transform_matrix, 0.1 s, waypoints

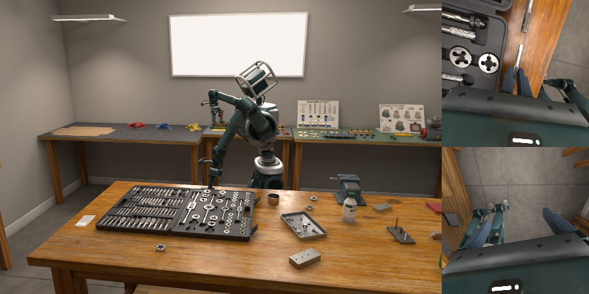R 301 -368 241, 0 1 -100, 0 -100 -1, 110. L 355 360 35, 24 -5 -97, -21 -98 0, 9. Base. Camera 401 1984 756, -6 -95 -29, -100 7 -1
right matrix: 1.000 0.000 -0.001 0.301 0.000 -1.000 0.007 -0.368 -0.001 -0.007 -1.000 0.241; gripper: 0.110
left matrix: 0.948 -0.207 0.240 0.355 -0.202 -0.978 -0.049 0.360 0.245 -0.002 -0.969 0.035; gripper: 0.009
base: 0.000 0.000 0.000

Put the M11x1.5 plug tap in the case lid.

right matrix: 1.000 0.000 0.000 0.301 0.000 -1.000 0.000 -0.368 0.000 0.000 -1.000 0.240
left matrix: 0.947 -0.210 0.244 0.355 -0.205 -0.978 -0.048 0.359 0.249 -0.005 -0.969 0.068; gripper: 0.000
